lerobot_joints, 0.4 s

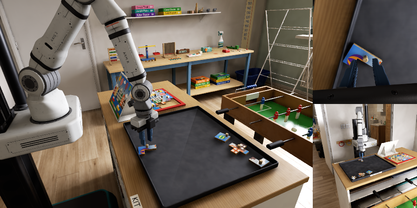R joints 30 37 127 -1 17 -145, 415 -207 54, 0 0 -100, 90 43 0, 28. Torso joints 552. Base. Camera 235 -860 536, 30 85 -42, 93 -36 -5
{"j1.pos": 30.1, "j2.pos": 36.6, "j3.pos": 126.8, "j4.pos": -1.0, "j5.pos": 16.6, "j6.pos": -144.5, "grip.pos": 26, "t1.pos": 552.3, "forward.pos": 0.0, "left.pos": 0.0, "turn_left.pos": 0.0}

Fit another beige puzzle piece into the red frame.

{"j1.pos": 29.9, "j2.pos": 38.7, "j3.pos": 126.3, "j4.pos": -1.2, "j5.pos": 15.0, "j6.pos": -144.0, "grip.pos": 26, "t1.pos": 552.3, "forward.pos": 0.0, "left.pos": 0.0, "turn_left.pos": 0.0}
